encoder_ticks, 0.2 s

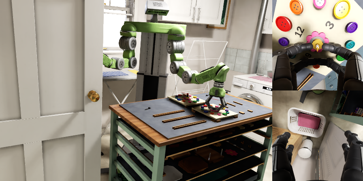R joints 20 -13 93 38 74 -164 -6, 477 -339 80, 0 0 -100, 49 87 0, 126, tips 18 -74 147, 18 74 147, -18 74 147, -18 -74 147. L joints 37 25 40 52 67 -152 -76, 521 512 43, 7 -1 -100, 24 97 1, 18, tips 19 16 131, 18 -18 132, -18 -6 126, -18 6 126. Torso joints 691. Base. Camera 1946 340 522, -94 -22 -27, -25 97 6
2273,1895,3109,2486,2892,184,1979,126,18,-74,147,18,74,147,-18,74,147,-18,-74,147,2468,2335,2502,2641,2809,316,1184,18,19,16,131,18,-18,132,-18,-6,126,-18,6,126,691,0,0,2048

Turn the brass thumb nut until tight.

2273,1894,3112,2485,2893,183,1980,126,18,-74,147,18,74,147,-18,74,147,-18,-74,147,2470,2334,2497,2647,2824,306,1135,3,19,4,123,18,5,117,-18,2,121,-18,-2,121,690,0,0,2048
